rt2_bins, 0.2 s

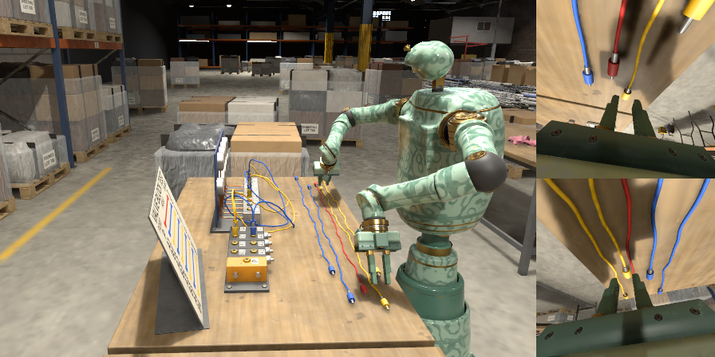R 367 -367 54, 0 -57 -82, 100 2 -1, 24. L 359 488 55, -1 56 -83, -100 -2 0, 24. Base. Camera 688 1447 610, -4 -96 -28, -100 4 1

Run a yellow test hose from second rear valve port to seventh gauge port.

0 128 122 123 127 127 128 208 128 128 128 128 128 128 199 128 128 128
